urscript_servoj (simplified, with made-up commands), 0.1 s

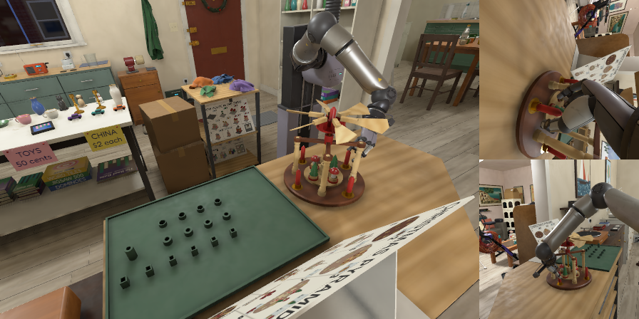R joints 126 28 22 97 -100 -69 85, 509 -304 72, -35 -41 -85, 80 -59 -5, 33, tips 12 8 105, 13 70 105, 5 37 62, -8 34 55. Torso joints 745. Base. Camera 919 -896 485, -77 35 -54, 45 89 -7
servoj([2.1965, 0.4970, 0.3846, 1.6961, -1.7388, -1.2092, 1.4835])
rq_move(152)
set_thumb([0.012, 0.008, 0.105])
set_index([0.013, 0.070, 0.105])
set_middle([0.005, 0.037, 0.062])
set_ring([-0.008, 0.034, 0.055])
set_torso([0.745])
set_base([0.000, 0.000, 0.0000])

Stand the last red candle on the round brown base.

servoj([2.1710, 0.4109, 0.4612, 1.5995, -1.6486, -1.2639, 1.4316])
rq_move(153)
set_index([0.012, 0.070, 0.106])
